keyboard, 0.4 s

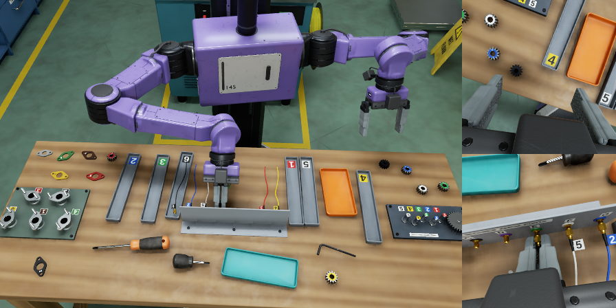R -32 910 548, -5 77 -63, -100 -2 5, 8. L 420 796 729, 5 93 -37, -99 0 -12, 94. Base. Camera 950, 0 78 63, 100 0 0

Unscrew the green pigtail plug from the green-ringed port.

R> a1 f2 s1 i1 j28 x8
